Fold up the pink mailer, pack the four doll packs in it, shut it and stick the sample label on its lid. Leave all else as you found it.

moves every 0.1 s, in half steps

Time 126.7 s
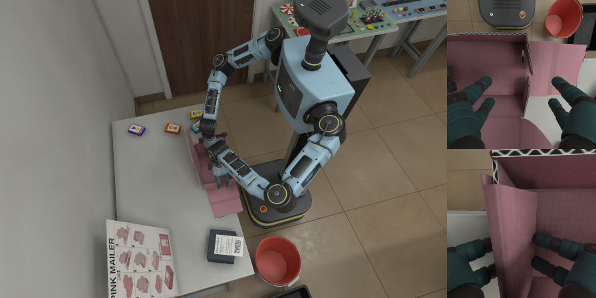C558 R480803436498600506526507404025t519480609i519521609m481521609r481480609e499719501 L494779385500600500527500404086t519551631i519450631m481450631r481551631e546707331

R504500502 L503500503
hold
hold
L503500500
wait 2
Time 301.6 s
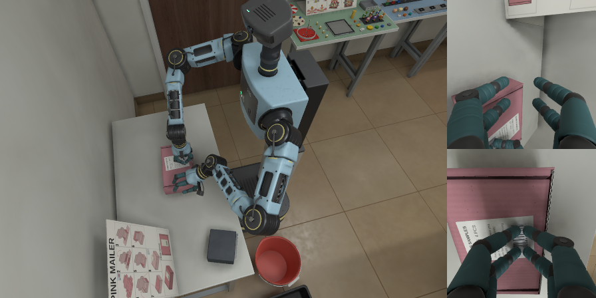C558 R450784411499600500598501518003t519491631i519510630m481510630r481491631e452697480 L451770368427567485434426487034t518525631i519474631m481475631r481525631e529712313

hold
Rr500497501
Ri500500501m500500501
Rt500497502 L501500502
R504494502r500497502
R504468502
R499436511t500484501i500512500m500512500r500486501
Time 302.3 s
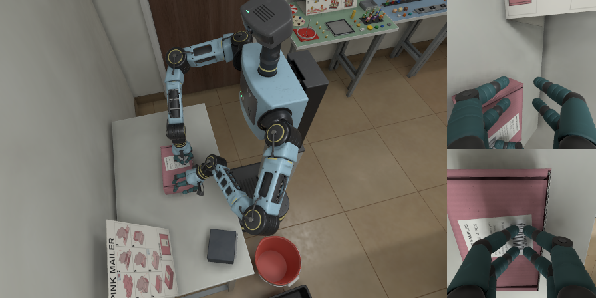C558 R450781411500600500598500518006t519488632i519510631m481510631r481488632e451696481 L451771368427567486434426487034t518525631i519474631m481475631r481525631e529712313

R495410528t500478499i500521500m500521500r500479499
R487410553t500482499r500482499
R478430579t500491499
R469450597t500498499e505460593 L503498503
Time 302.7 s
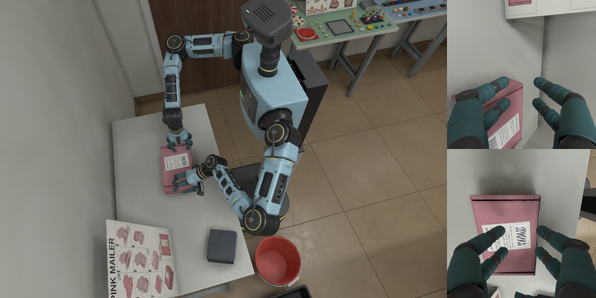C558 R447767421500600499598501518045t519469632i519530631m481529631r481470632e450688492 L451770368427567486434426487034t518525631i519474631m481475631r481525631e529712313

R465464608 Le494494500
R465470611
R467472609
R474478590m500501500
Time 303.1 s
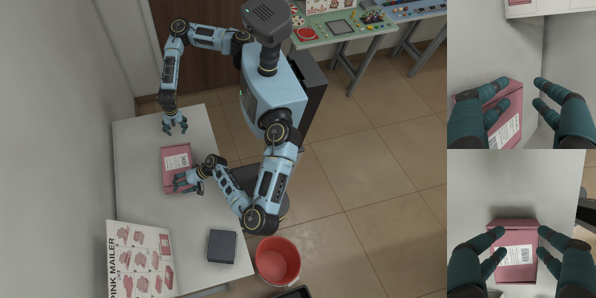C558 R441761440500600499598500518046t519469631i519531631m481531631r481469631e454682510 L451770368427567486434426487034t518525631i519474631m481475631r481525631e529711313

R486486554
hold
hold
hold
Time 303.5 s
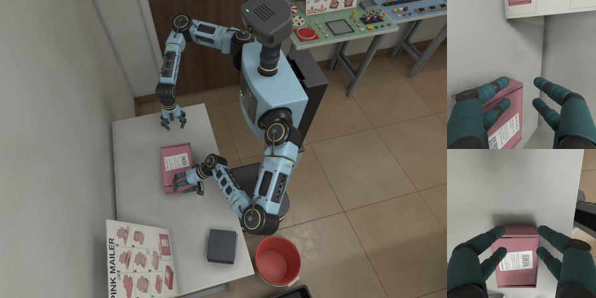C558 R440760445500600500598500518046t519469631i519531631m481531631r481469631e456681516 L451770368427567485434426487034t518525631i519474631m481475631r481525631e529711313

hold
L500488484t500509500i500491500m500491500r500509500
L498476467
L497468456
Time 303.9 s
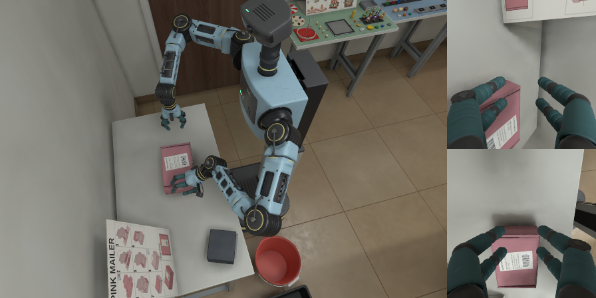C558 R440760445500600500598500518046t519469631i519531631m481531631r481469631e456681516 L451768364427567485434426487048t518532631i519468631m481468631r481532631e530709312

L497468453
L497468453
L497468456
L498478470
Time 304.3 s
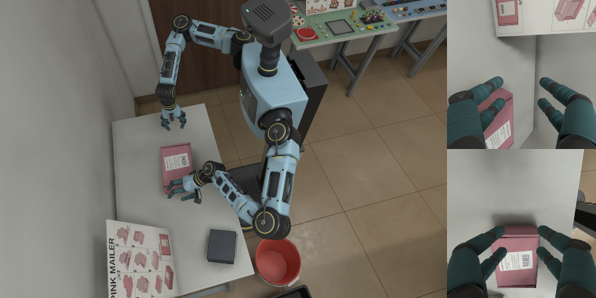C558 R440760445500600500598500518046t519469631i519531631m481531631r481469631e456681516 L450762356427567486434426487052t518534631i519466631m481466631r481534631e536703308

hold
hold
hold
hold
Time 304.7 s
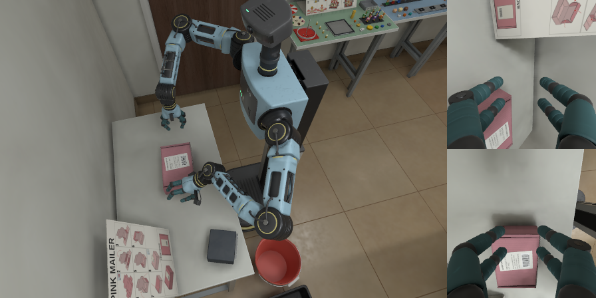C558 R440760445500600500598500518046t519469631i519531631m481531631r481469631e456681516 L450762355427567486434426487052t518534631i519466631m481466631r481534631e537701308

hold
hold
hold
hold
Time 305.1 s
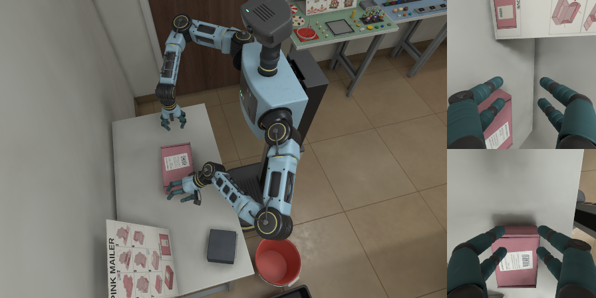C558 R440760445500600500598500518046t519469631i519531631m481531631r481469631e456681516 L450762355427567485434426487052t518534631i519466631m481466631r481534631e537701308

done
